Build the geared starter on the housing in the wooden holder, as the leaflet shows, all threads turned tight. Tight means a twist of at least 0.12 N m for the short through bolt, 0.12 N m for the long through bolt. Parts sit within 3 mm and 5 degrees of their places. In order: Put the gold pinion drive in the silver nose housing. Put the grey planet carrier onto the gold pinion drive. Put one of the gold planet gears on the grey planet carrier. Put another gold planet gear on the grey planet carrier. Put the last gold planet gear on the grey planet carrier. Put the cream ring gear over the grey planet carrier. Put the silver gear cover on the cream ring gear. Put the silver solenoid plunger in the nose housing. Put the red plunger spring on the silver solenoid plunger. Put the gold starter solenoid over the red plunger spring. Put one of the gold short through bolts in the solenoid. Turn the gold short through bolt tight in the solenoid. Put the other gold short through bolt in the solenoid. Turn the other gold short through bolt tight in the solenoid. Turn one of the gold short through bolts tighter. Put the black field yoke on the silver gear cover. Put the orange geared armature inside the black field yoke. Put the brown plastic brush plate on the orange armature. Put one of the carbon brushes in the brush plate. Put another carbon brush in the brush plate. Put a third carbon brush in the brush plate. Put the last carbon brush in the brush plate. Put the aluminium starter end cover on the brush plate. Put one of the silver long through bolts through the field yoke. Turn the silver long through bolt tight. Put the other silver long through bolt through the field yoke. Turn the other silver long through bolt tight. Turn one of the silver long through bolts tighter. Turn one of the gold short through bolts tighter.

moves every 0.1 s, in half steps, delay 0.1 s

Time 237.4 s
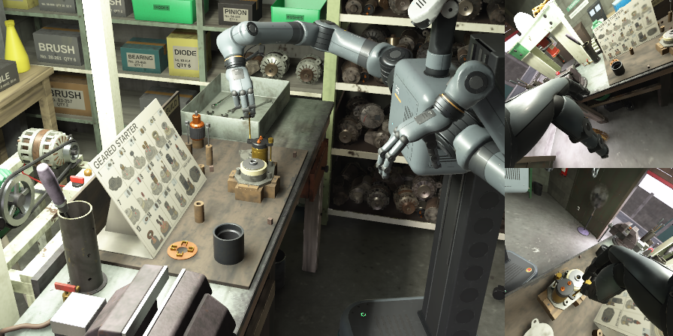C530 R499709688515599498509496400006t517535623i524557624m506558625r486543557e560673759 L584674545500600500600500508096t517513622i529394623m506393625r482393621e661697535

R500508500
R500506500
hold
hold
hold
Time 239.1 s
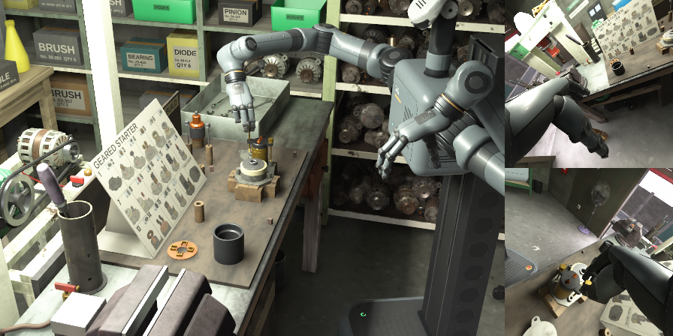C530 R499721687515599498509496400007t517534623i524557624m506557624r486543557e561676760 L584674545500600500600500508096t517513622i529394623m506393625r482393621e661697535

R500518500
R500514500
R500512500
R500510500
R500508500
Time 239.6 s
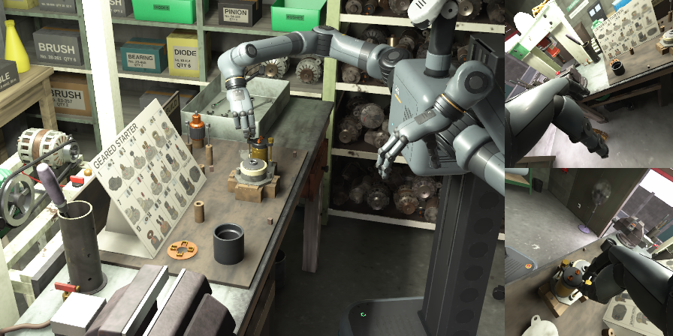C530 R499726687514599498509496400007t517534623i524557624m506557624r486543557e561678760 L584674545500600500600500508096t517513622i529394623m506393625r482393621e661697535

R500508500
R500508500
R500506500
Rt501511497i500498500m500492496
R500502500t501513496i500497499m500491495
Rt501514495i500496499m500490495
Rt501515495
hold
Rt501511496i500497499m500492496
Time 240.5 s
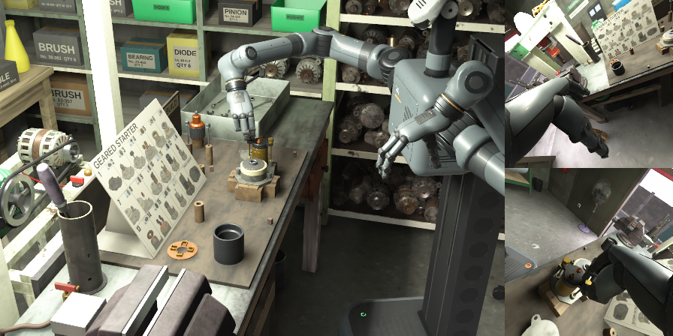C530 R499728687514599498509496400008t517533623i524558624m506558624r486543557e561679760 L584674545500600500600500508096t517513622i529394623m506393625r482393621e661697535

Rt500504499i500499500m500497499
Rt500499500i500501500m500501500
Rt500499500i500502500
Rt500498500i500502500m500502500
Rt500498500i500503500m500503500
Rt500497500i500503500m500504500
Rm500503500
Rt500499500i500503500m500503500r500498504
Ri500503500r500499505
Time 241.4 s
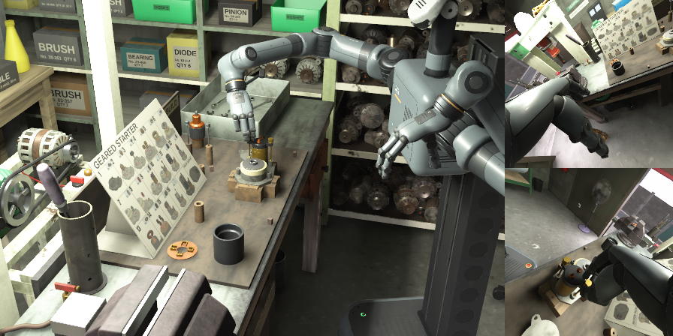C530 R499728687514599498509496400016t517530623i525561624m506562624r486543557e561679760 L584674545500600500600500508096t517513622i529394623m506393625r482393621e661697535

R500496500r500499505
R500484500t500499500m500501500r500499505
R500468500500500502500r500499505
R502460502499500510500r500499504
R504466502498502520500
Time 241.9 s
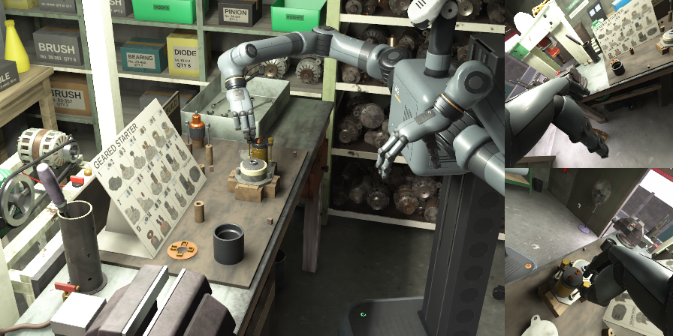C530 R499725687514599498509496400019t517529623i525564624m506564624r487541564e561678760 L584674545500600500600500508096t517513622i529394623m506393625r482393621e661697535

R504492504498502520500
R502516504499500512500
R500518502499500506500
hold
R500500500500500500500
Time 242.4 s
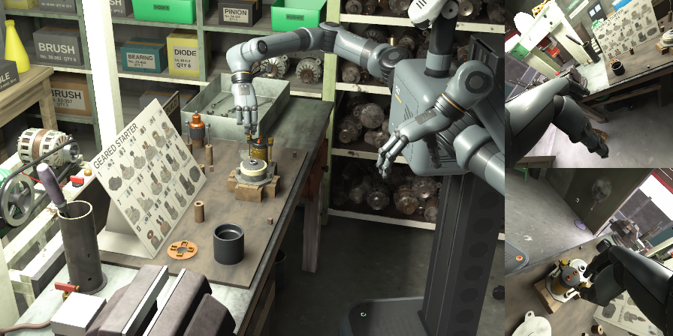C530 R499723688501600496509496400019t517529623i525564624m506564624r487540566e566676764 L584674545500600500600500508096t517513622i529394623m506393625r482393621e661697535

hold
hold
hold
R498502500500480500500
R498504500500460500500e470510475
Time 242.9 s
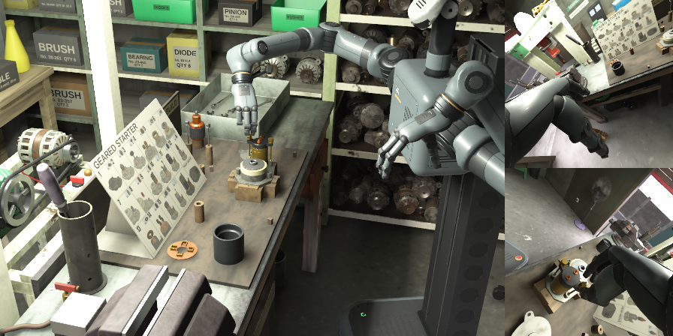C530 R499723688501600496508496400019t517529623i525564624m506564624r487540566e566676764 L584674545500600500600500508096t517513622i529394623m506393625r482393621e661697535

R498504498500446500500
R498506498500438500500
R498508500500434500500
R498508500502438500500e455508448
R498514500502454500500
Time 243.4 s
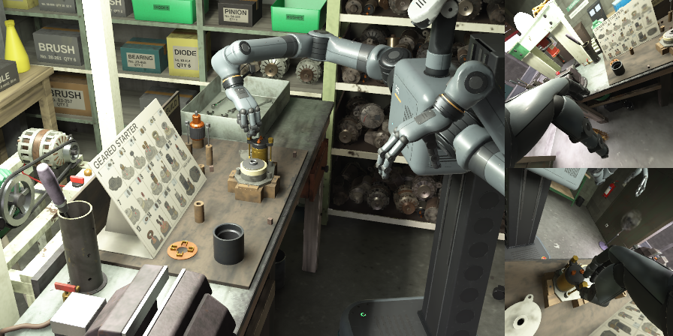C530 R499724688502600496555496417019t517529623i525564624m506564624r487540566e555681754 L584674545500600500600500508096t517513622i529394623m506393625r482393621e661697535

R500516500502474500500
R500512502500488500500
hold
hold
hold
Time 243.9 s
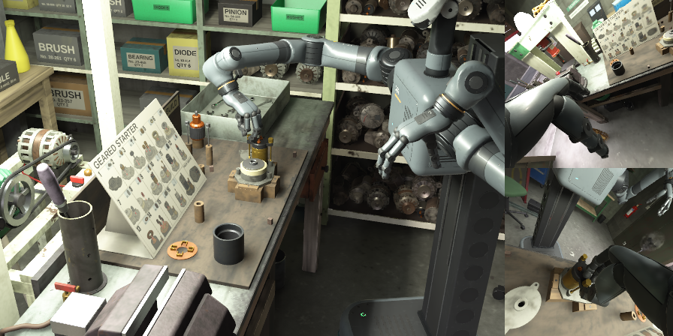C530 R499727688503600497573496432019t517529623i525564624m506564624r487540566e551682749 L584674545500600500600500508096t517513622i529394623m506393625r482393621e661697535

Rt500502500i500499500m500498500
Rt500504500i500496500m500496500
Rm500496500
Rt500503500i500496500m500495500
Rt500503500i500496500m500501500
R500500500t500503500i500498500
